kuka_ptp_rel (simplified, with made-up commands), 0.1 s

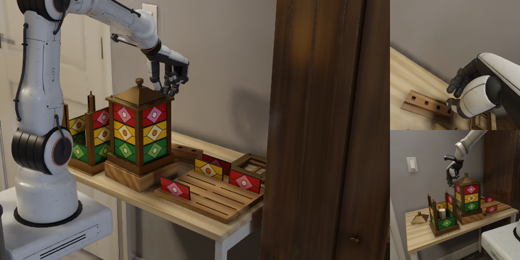R joints -16 2 114 -22 29 14, 626 160 227, 6 2 -100, 99 10 6, 9, tips 21 51 176, 33 81 178, 9 82 178, -14 58 93, -31 55 84. Torso joints 477. Base. Camera -649 -1172 850, 68 63 -38, 69 -73 1

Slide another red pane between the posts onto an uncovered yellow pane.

PTP_REL {A1 3.31, A2 0.94, A3 0.25, A4 5.35, A5 -1.41, A6 -6.58}
GRIP(9.4)
